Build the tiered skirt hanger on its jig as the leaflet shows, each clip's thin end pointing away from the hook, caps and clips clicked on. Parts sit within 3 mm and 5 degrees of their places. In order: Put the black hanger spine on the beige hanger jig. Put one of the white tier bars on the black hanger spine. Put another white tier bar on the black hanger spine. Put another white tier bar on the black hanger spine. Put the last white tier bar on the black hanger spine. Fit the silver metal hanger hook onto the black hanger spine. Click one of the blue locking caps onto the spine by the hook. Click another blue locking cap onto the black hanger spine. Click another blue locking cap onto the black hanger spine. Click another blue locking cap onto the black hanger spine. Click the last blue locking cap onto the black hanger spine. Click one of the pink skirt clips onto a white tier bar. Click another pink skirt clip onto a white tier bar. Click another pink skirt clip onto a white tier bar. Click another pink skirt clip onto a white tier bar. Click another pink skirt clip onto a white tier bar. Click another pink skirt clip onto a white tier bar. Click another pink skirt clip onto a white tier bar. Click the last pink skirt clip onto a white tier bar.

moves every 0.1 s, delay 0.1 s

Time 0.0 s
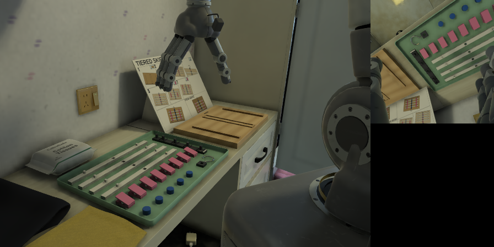C520 R509536438500600500409500459153t500408676i530590678m500590678r470590678e552435355

hold
B500500498
B500500493
B500500485
B500500478
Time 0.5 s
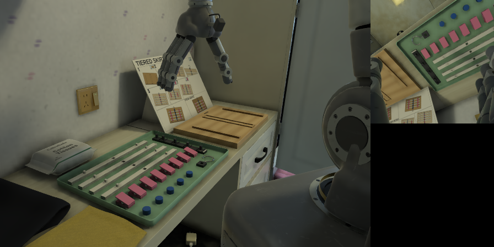C520 R511536440500600500408500461153t500408676i530590678m500590678r470590678e553435356

B500500471
R501500500 B500500465
B500500459
B500500453
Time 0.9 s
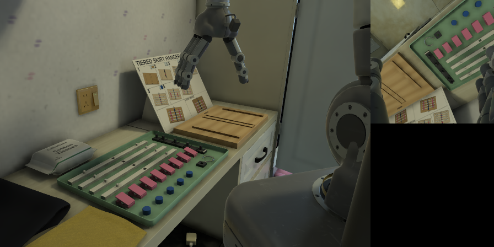C520 R525536445500600500404500471153t500408676i530590678m500590678r470590678e557435357

B500500447
R501500501 B500500441
B500500436
R501500500 B500500433
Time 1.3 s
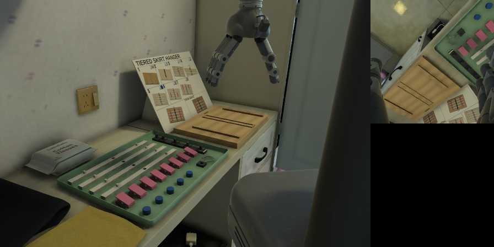C520 R549536451500600500401500489153t500408676i530590678m500590678r470590678e565435359

B500500429
B500500425
B500500423
B500500421
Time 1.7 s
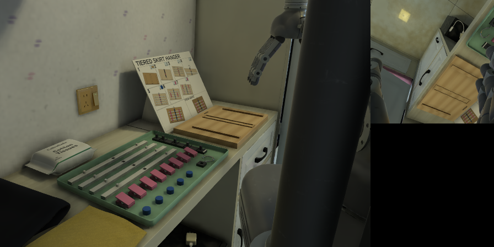C520 R577536452500600500400500509153t500408676i530590678m500590678r470590678e572435359

B500500420
B500500418
B500500418
B500500419
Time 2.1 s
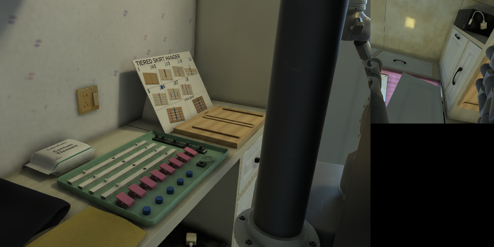C520 R615536445500600500407500537153t500408676i530590678m500590678r470590678e585435356

B500500420
B500500421
B500500424
B500500426
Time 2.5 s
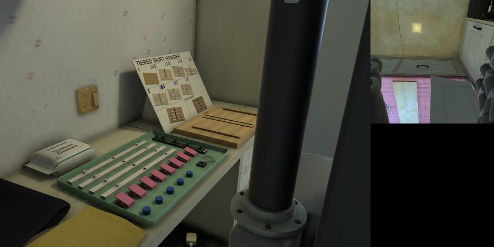C520 R641536432500600500417500556153t500408676i530590678m500590678r470590678e592435352

B500500430
B500500435
B500500439
B500500443
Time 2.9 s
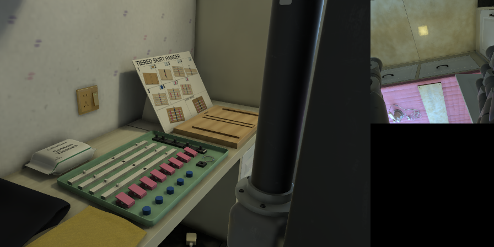C520 R666536411500600500432500574153t500408676i530590678m500590678r470590678e601435345

B500500449
B500500455
B500500461
B500500467
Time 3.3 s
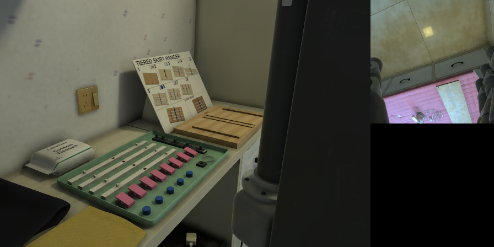C520 R679536396500600500444500583153t500408676i530590678m500590678r470590678e605435340

R499500501 B500500474
B500500481
B500500488
hold
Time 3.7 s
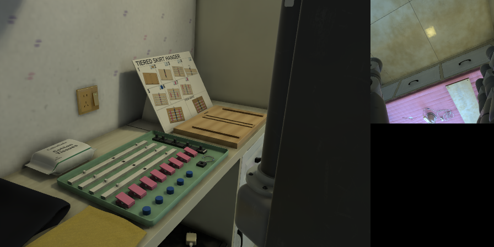C520 R684536390500600500449500586153t500408676i530590678m500590678r470590678e606435337

B503500504
B508500513
B514500523
R500500502 B519501533
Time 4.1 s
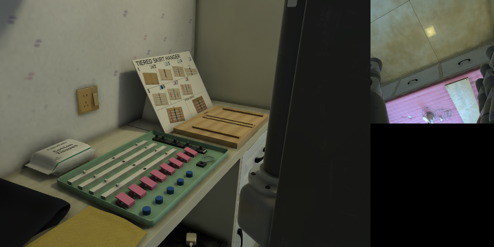C520 R684536395500600500446500584153t500408676i530590678m500590678r470590678e608435340

B524501543
B529501549
B534502556
B538502564
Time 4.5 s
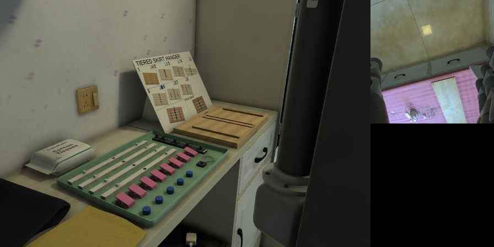C520 R681536419500600500434500575153t500408676i530590678m500590678r470590678e615435353

R499500502 B541503568
R499500501 B543503573
B545503574
B546503576
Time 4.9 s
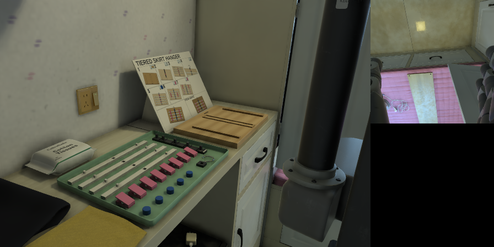C520 R672536449500600500421500561153t500408676i530590678m500590678r470590678e619435369

B547503578
B546503577
B545503575
B543503571
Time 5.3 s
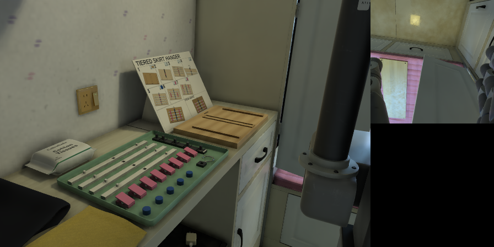C520 R654536483500600500408500540153t500408676i530590678m500590678r470590678e622435392

B539503566
B536503561
B532502553
B528502544
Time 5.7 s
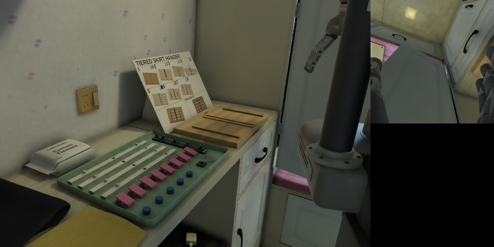C520 R632536506500600500402500520153t500408676i530590678m500590678r470590678e619435412

R501500499 B523501537
B518501528
B512501519
R501499499 B505501510
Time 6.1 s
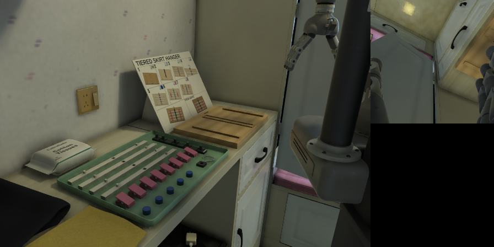C520 R619536518500600500400500510153t500408676i530590678m500590678r470590678e616435423

R502499499 B501501507
B500501515
B500501527
R498501501 B500501539
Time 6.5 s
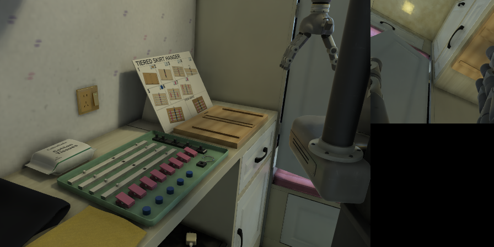C520 R613536519500600500400500505153t500408676i530590678m500590678r470590678e614435425

R498500500 B499501550
B499501559
B500501566
R499500500 B500501571
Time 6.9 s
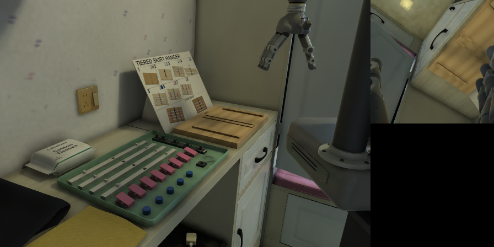C520 R588536517500600500401500487153t500408676i530590678m500590678r470590678e606435425

B500501573
B500501573
B499501570
B499501566
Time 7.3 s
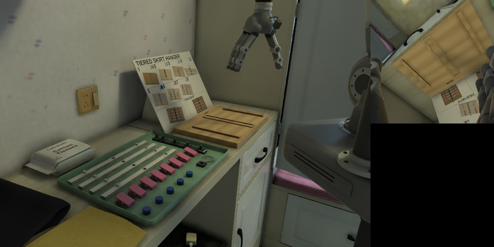C520 R562536510500600500405500468153t500408676i530590678m500590678r470590678e599435424

B500501560
B500501551
B499501539
R502500500 B499501528
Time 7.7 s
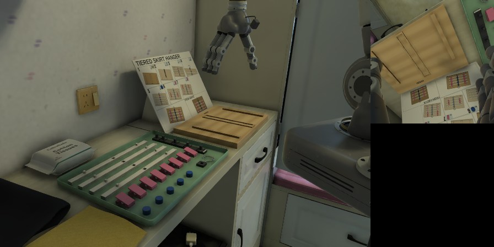C520 R539536498500600500413500451153t500408676i530590678m500590678r470590678e590435420

B499501516
R501500501
hold
hold
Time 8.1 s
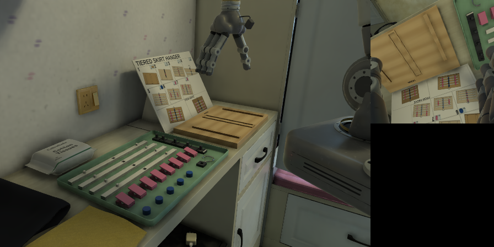C520 R536536496500600500414500448153t500408676i530590678m500590678r470590678e589435419

hold
R495504498t500503500i500497500m500497500r500497500 B500500500
R489509495t500511500i500489500m500489500r500489500
R483514492500498500500t500512500i500488500m500488500r500488500
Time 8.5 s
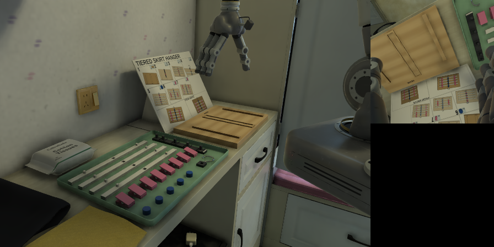C520 R534538495500600500414500448152t500411677i530586679m500586679r470586679e588435420

R479518490500495500500t500510499i500489499m500489499r500489499
R476521489500493500500t500508499i500490499m500490499r500490499
R474522489500492500500t500507500i500489500m500489500r500489500
R474523488500491500500t500506500i500488500m500488500r500488500
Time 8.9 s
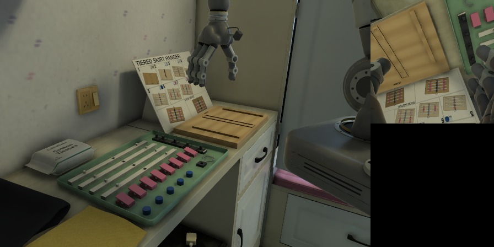C520 R524547491501600500420500440125t500423676i530571678m500571678r470571678e584437424

R475523488500491501500t500507500i500488500m500488500r500488500
R476523489500491501500t500507500i500488500m500488500r500488500
R475524489501491501500t500508499i500488500m500488500r500488500
R475525489501491500500t500509499i500488500m500488500r500488500
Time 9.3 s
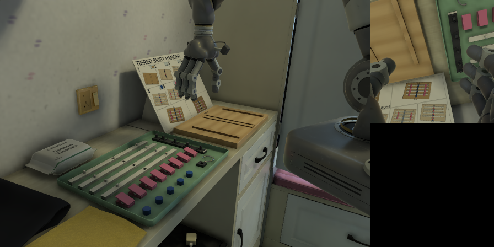C520 R514556486500600500428500431106t500430676i530559678m500559678r470559678e579440428

R477525489500491500500t500510499i500488500m500488500r500488500
R478526490500491501500t500510500i500488500m500488500r500488500
R478527490500491501500t500511500i500488500m500488500r500488500
R479528490500491501500t500511500i500488500m500488500r500488500
